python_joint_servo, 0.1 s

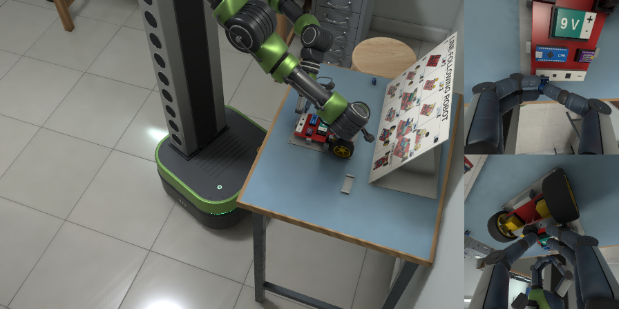R joints -11 50 14 55 -80 96, 590 7 882, -40 19 -90, -11 -98 -16, 13, tips 0 -15 146, 12 14 147, -12 15 146. L joints -21 -5 97 39 -60 123, 445 4 851, 6 -14 -99, 38 -91 15, 3, tips 0 10 129, 12 -10 130, -12 -10 130. Torso joints 726. Base. Camera 1084 -880 2059, -45 40 -80, 71 70 -5
right.servo_j([-0.192, 0.868, 0.251, 0.967, -1.392, 1.672])
right.gripper.move(0.013)
right.move_thumb(0.000, -0.015, 0.146)
right.move_index(0.012, 0.014, 0.147)
right.move_middle(-0.012, 0.015, 0.146)
left.servo_j([-0.360, -0.093, 1.688, 0.677, -1.049, 2.150])
left.gripper.move(0.003)
left.move_thumb(0.000, 0.010, 0.129)
left.move_index(0.012, -0.010, 0.130)
left.move_middle(-0.012, -0.010, 0.130)
torso.move(0.726)
base.move(0.000, 0.000, 0.000)

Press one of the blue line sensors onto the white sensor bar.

right.servo_j([-0.195, 0.881, 0.213, 0.963, -1.373, 1.656])
right.gripper.move(0.014)
right.move_thumb(0.000, -0.016, 0.147)
right.move_middle(-0.012, 0.014, 0.146)
left.servo_j([-0.356, -0.101, 1.685, 0.697, -1.030, 2.133])
left.gripper.move(0.000)
left.move_thumb(0.000, 0.008, 0.128)
left.move_index(0.012, -0.009, 0.129)
left.move_middle(-0.012, -0.009, 0.129)
